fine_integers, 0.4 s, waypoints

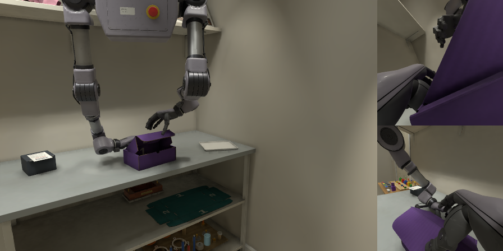R 196 -64 179, -28 49 -83, 62 75 23, 80, tips 16 -1 124, 25 94 125, 5 95 125, -15 94 122, -38 93 107. L 296 6 44, 23 -69 -68, -45 55 -70, 35, tips 15 -12 125, 24 -81 126, 5 -44 74, -11 -40 66, -27 -37 60. Base. Camera -1046 -1 461, 96 -18 -21, -18 -98 0
19583,-6365,17855,-8153,-25166,-5471,7999,1578,-67,12440,2480,9392,12543,500,9473,12523,-1503,9436,12153,-3776,9307,10747,29603,580,4380,-8224,27397,-12387,3515,1521,-1209,12473,2354,-8070,12564,500,-4379,7413,-1128,-3975,6588,-2695,-3721,5992,0,0,0

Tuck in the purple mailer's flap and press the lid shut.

20596,-5778,13756,-8165,-25186,-5473,8003,1451,-87,12424,2481,9398,12541,500,9463,12524,-1548,9430,12159,-3771,9262,10753,29612,581,4381,-8220,27398,-12389,3531,1522,-1211,12476,2346,-8087,12564,500,-4379,7422,-1144,-3979,6521,-2721,-3715,6001,-7,9,1
